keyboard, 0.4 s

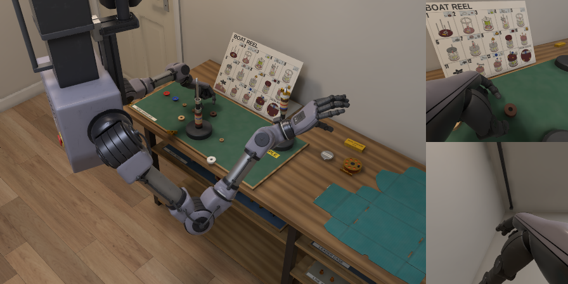R 361 874 1125, 98 18 8, 19 -98 -1, 96, tips 15 -12 123, 26 105 124, 5 106 125, -16 106 122, -40 102 103. L -45 1306 1772, 28 87 -41, -76 -5 -64, 29, tips 15 -16 124, 23 -76 125, 5 -43 74, -11 -40 66, -27 -38 59. Base. Camera 1369, -1 66 75, 100 1 0

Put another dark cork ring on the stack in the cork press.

L> d19 f10 s10
